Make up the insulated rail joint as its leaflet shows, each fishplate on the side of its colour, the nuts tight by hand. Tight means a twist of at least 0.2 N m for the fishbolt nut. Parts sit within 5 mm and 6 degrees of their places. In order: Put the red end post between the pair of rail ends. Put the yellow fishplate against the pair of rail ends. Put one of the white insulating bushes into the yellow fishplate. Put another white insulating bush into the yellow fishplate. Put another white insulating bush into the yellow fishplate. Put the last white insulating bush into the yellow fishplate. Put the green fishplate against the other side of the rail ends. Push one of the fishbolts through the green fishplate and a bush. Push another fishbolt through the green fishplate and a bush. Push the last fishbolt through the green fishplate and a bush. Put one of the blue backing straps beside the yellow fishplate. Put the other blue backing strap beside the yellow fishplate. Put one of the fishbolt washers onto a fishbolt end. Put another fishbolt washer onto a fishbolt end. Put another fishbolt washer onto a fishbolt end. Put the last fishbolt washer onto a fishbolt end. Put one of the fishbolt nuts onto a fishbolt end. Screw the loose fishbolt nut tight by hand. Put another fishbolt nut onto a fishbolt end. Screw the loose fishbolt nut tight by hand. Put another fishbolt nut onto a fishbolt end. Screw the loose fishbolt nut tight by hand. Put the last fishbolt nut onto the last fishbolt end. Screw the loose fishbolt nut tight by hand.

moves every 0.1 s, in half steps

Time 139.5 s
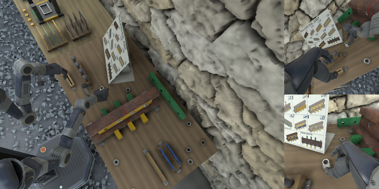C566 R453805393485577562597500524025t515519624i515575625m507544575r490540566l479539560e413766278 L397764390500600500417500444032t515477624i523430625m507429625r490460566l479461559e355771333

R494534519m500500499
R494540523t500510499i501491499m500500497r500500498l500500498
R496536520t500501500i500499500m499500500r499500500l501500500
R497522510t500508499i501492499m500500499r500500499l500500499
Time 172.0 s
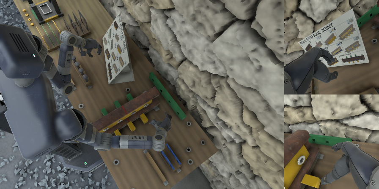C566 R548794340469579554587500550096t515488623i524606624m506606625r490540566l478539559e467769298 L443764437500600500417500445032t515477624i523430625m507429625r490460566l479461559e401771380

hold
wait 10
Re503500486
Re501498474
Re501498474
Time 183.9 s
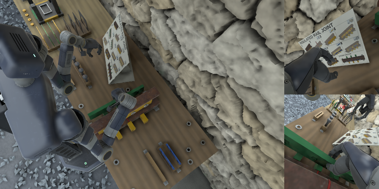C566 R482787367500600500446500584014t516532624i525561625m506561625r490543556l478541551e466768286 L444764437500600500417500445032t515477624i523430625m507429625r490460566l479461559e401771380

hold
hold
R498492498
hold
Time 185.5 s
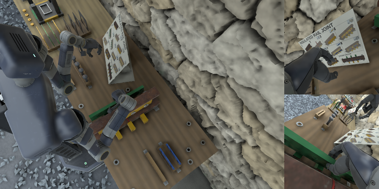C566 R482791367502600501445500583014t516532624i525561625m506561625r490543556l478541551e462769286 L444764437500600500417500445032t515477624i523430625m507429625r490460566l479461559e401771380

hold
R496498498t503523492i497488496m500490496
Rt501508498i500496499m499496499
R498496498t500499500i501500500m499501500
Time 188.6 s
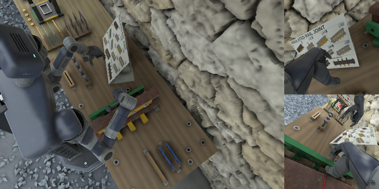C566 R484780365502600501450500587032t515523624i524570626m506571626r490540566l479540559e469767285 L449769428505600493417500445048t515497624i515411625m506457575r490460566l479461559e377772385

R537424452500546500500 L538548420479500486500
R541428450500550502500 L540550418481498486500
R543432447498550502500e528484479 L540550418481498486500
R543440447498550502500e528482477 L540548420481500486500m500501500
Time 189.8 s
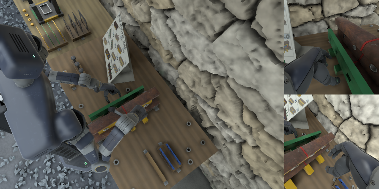C566 R512757331500600500561500579032t515523624i524570626m506571626r490540566l479540559e464765274 L476801375532582453417500444047t515495624i515411626m506457575r490460566l479461559e360767396

R539532452500548500500 L501502494498500498500
R530528461500540498500
R521520472498528498500
R511508485498514500500
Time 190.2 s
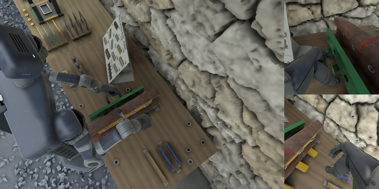C566 R519763323500600501581500559032t515523624i524570626m506571626r490540566l479540559e455769279 L476801374532582452417500444047t515495624i515411626m506457575r490460566l479461559e360767396

hold
hold
hold
hold
R496500500
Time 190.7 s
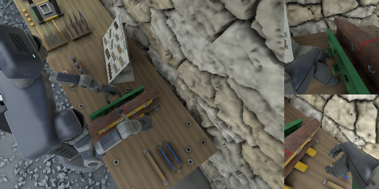C566 R520764322500600500583500556032t515523624i524570626m506571626r490540566l479540559e455769279 L476801374532582452417500444047t515495624i515411626m506457575r490460566l479461559e360767396

R496500502 L498498502
hold
hold
hold
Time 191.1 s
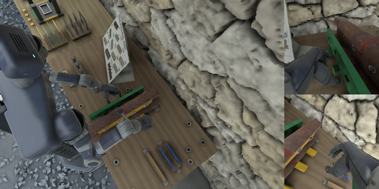C566 R520764322500600500583500556032t515523624i524570626m506571626r490540566l479540559e455769280 L476801374532582452417500444047t515495624i515411626m506457575r490460566l479461559e360767396

L507506485
L517514472
L521510470
L519502472
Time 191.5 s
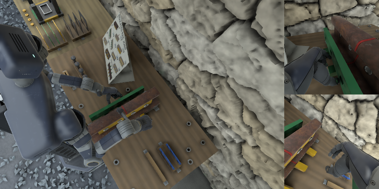C566 R520764322500600500583500556032t515523624i524570626m506571626r490540566l479540559e455769280 L480803370532582452417500444047t512496624i514411626m506457575r490460566l479461559e364768395

L519498468t503499500
L519498466t503493500i501506500m500500498r500500499l500500499
L519498466t503487500i502512500m500500497r500500497l500500497
L519498466t503486500i502513500m500500497
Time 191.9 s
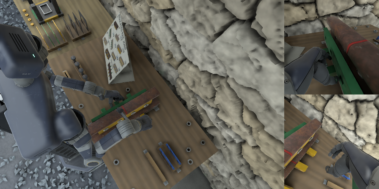C566 R520764322500600500583500556032t515523624i524570626m506571626r490540566l479540559e455769280 L484803364532582453417500444036t512488624i514418626m506457572r490460564l479461557e369770393

L515498472t503494500i502506500m500500497r500500497l501500497
L510498479t503501500i501499500m500500497r500500497
L505498487t502505500i500495500m500500497l500500498
Lt502507500i500494500m500500497r500499498
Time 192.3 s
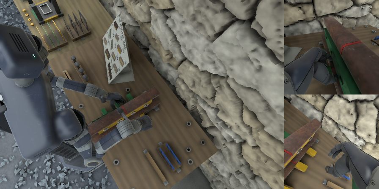C566 R520764322500600500583500556032t515523624i524570626m506571626r490540566l479540559e455769280 L486803361532582452417500444035t513487624i515418625m506457568r490460561l479460555e372771392

Li500495500m500499498l500499499
Lt502505501i500497500m500499500r500499500l500499500
Lt503507501i500495500m500500506r500501503l500501503
Lt503507500m500501507l500501503
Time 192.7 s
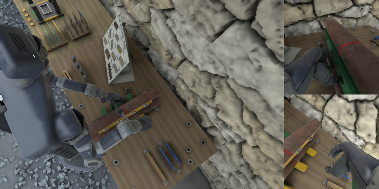C566 R520764322500600500583500556032t515523624i524570626m506571626r490540566l479540559e455769279 L486803360532582452417500444045t514494625i515412626m506456571r491460562l479461556e372771392

hold
Lt502504500m500500502r500500502l500500502
Lt502502500
L501500494r500500502l500500502
L507498487t501499500r499500502
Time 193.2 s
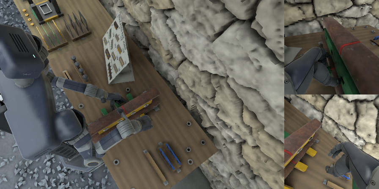C566 R520764322500600500583500556032t515523624i524570626m506571626r490540566l479540559e455769280 L486803360532582452417500444050t515499624i515411625m506457574r491460564l478461558e372771392

L508498483
L510498481t503498500r500500501
L509498485t504497500
hold
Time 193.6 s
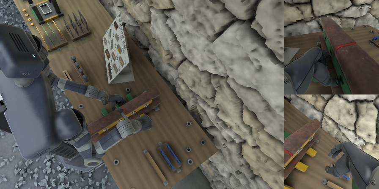C566 R520764322500600500583500556032t515523624i524570626m506571626r490540566l479540559e455769280 L488803357532582452417500444050t514498624i514410625m506457574r490460566l478461559e375771391

Lt504497500
L500498496i501501500
Lt504497501
L493494509t504497501
L482488524t504496501i501501500
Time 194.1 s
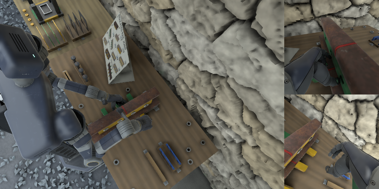C566 R520764322500600500583500556032t515523624i524570626m506571626r490540566l479540559e455769280 L488802358532582452417500444047t516496624i515411625m506457574r490460566l478461559e374771391

L473468535t501499500
L472442537t498501500
L481422528
L491412511
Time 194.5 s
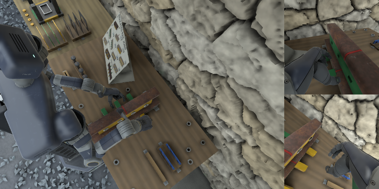C566 R520764322500600500583500556032t515523624i524570626m506571626r490540566l479540559e455769279 L483791365532582452417500444046t516495625i515411625m506457574r490460566l478461559e370770392

L498406500
L498406498
L498420498
L498440498
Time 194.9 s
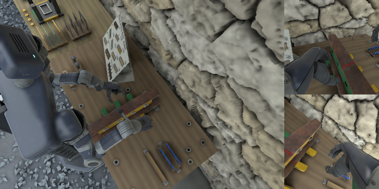C566 R520764322500600500583500556032t515523624i524570626m506571626r490540566l479540559e455769280 L483771365532582452417500444047t516495625i516411625m506457574r490460566l478461559e378772388

L498466500
L496488500
hold
L498500500
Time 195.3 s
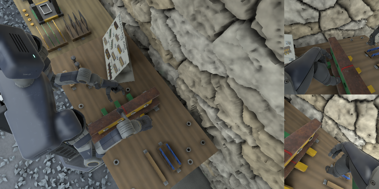C566 R520764322500600500583500556032t515523624i524570626m506571626r490540566l479540559e455769280 L483767365532582452417500444047t516495625i516411625m506457574r490460566l478461559e382772387

hold
B497497500
B489489500
B479479500
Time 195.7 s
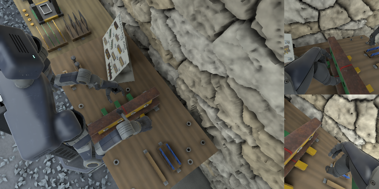C566 R519764319500600499583501556032t515523624i524570626m506571626r490540566l479540559e454769277 L482767362532581452417499444047t516495625i516411625m506457574r490460566l478461559e381772385

L495496488 B470470500
B464463500
B460458501
L502500498502500500500 B458457501
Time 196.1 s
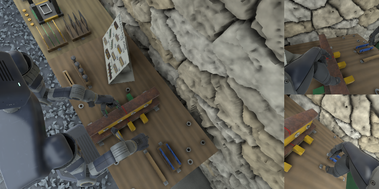C566 R514764294500600500583500556032t515523624i524570626m506571626r490540566l479540559e450769256 L477767337532582452417500444047t516495625i516411625m506457574r490460566l478461559e377772364

B459459500
B462462500
L497500506 B468468500
B476475500
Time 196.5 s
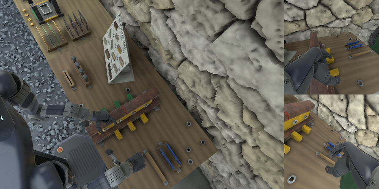C566 R510764272500600500583500556032t515523624i524570626m506571626r490540566l479540559e446769232 L473767315532582453417501444047t516495625i516411625m506457574r490460566l478461559e372772340

B485484500
B494494500
hold
hold
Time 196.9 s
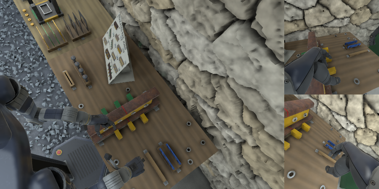C566 R509764269500600500583500556032t515523624i524570626m506571626r490540566l479540559e445769227 L472767312532582453417501444047t516495625i516411625m506457574r490460566l478461559e371772334

hold
hold
hold
hold
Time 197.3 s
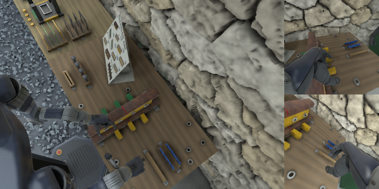C566 R509764269500600500583500556032t515523624i524570626m506571626r490540566l479540559e444769227 L472767312532582453417501444047t516495625i516411625m506457574r490460566l478461559e371772335

hold
hold
hold
hold
Rt500496501i499505501m500496497
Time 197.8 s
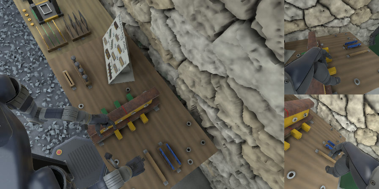C566 R509764269500600500583500556032t515523624i524570626m506571626r490540566l479540559e445769227 L472767312532582453417500444047t516495625i516411625m506457574r490460566l478461559e371772334

Rt500486502i497517502m499483486
Rt500474500i496528500m499476470
Rt500471498i495528497m501479457
Rt500478497i494518496
